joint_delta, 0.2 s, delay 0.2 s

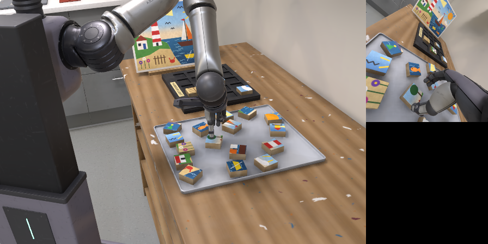R joints 125 34 -76 131 -80 82 13, 160 -423 59, 0 0 -100, 100 1 0, 51, tips 12 8 105, 20 71 105, 5 71 106, -8 34 55. Torso joints 748. Base. Camera -721 -599 610, 83 25 -51, 26 -96 -5

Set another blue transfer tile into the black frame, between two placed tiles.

R495513517493510490491499t500500500i500500500m500500500r500500500
